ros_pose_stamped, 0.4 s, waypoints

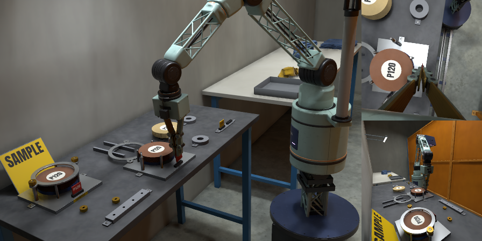R 755 463 930, -6 -9 -99, -82 57 0, 2. Base. Camera 736 1901 1619, 0 -93 -36, -100 2 -6
pose: {position: {x: 0.7551, y: 0.4627, z: 0.9300}, orientation: {x: 0.465, y: -0.884, z: 0.025, w: 0.047}}
gripper: {position: 0.0019}
base: {forward: 0.0000, left: 0.0000, turn_left: 0.000}

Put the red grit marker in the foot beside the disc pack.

pose: {position: {x: 0.7554, y: 0.4671, z: 0.9246}, orientation: {x: 0.465, y: -0.884, z: 0.024, w: 0.046}}
gripper: {position: 0.0003}
